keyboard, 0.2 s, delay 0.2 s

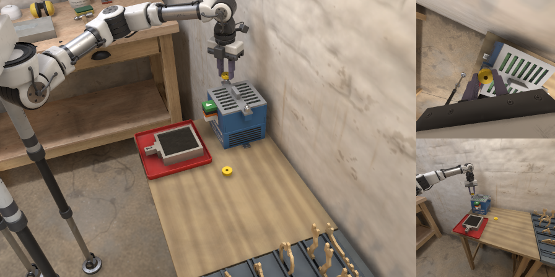R 22 681 1128, 0 100 0, 82 0 -57, 29. Base. Camera 865, -4 65 76, 100 6 0

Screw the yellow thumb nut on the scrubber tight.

> e22 z10
